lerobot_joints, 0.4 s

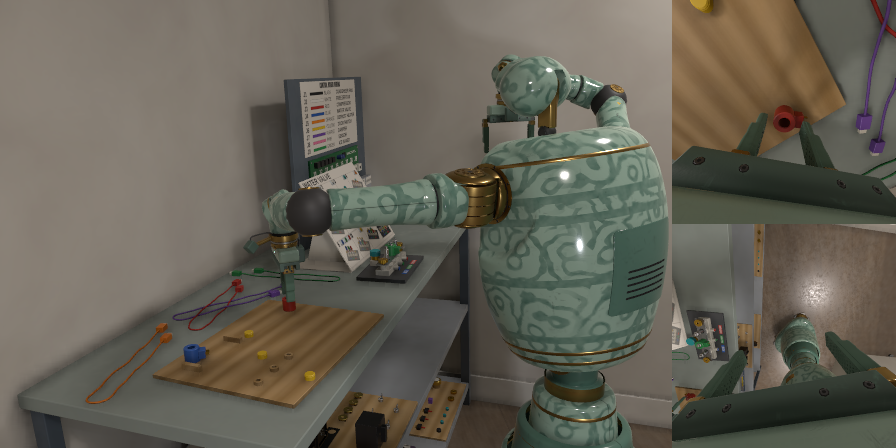R joints 139 50 -95 107 -108 135 -135, 408 -236 332, 0 0 -100, -57 -82 0, 110. L joints 108 75 -108 97 119 -95 123, 465 462 53, 2 0 -100, 96 -28 2, 46. Torso joints 285. Base. Camera -746 1047 537, 83 -50 -23, -53 -85 -6
{"right_j1.pos": 139.0, "right_j2.pos": 50.0, "right_j3.pos": -94.6, "right_j4.pos": 107.0, "right_j5.pos": -108.0, "right_j6.pos": 135.2, "right_j7.pos": -135.0, "right_grip.pos": 100, "left_j1.pos": 107.8, "left_j2.pos": 75.4, "left_j3.pos": -107.6, "left_j4.pos": 96.7, "left_j5.pos": 119.4, "left_j6.pos": -94.9, "left_j7.pos": 123.1, "left_grip.pos": 42, "t1.pos": 284.6, "forward.pos": 0.0, "left.pos": 0.0, "turn_left.pos": 0.0}

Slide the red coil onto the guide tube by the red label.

{"right_j1.pos": 139.0, "right_j2.pos": 50.0, "right_j3.pos": -94.6, "right_j4.pos": 107.0, "right_j5.pos": -108.0, "right_j6.pos": 135.2, "right_j7.pos": -135.0, "right_grip.pos": 100, "left_j1.pos": 107.0, "left_j2.pos": 75.4, "left_j3.pos": -107.7, "left_j4.pos": 96.7, "left_j5.pos": 118.5, "left_j6.pos": -93.6, "left_j7.pos": 122.5, "left_grip.pos": 42, "t1.pos": 284.6, "forward.pos": 0.0, "left.pos": 0.1, "turn_left.pos": 0.0}
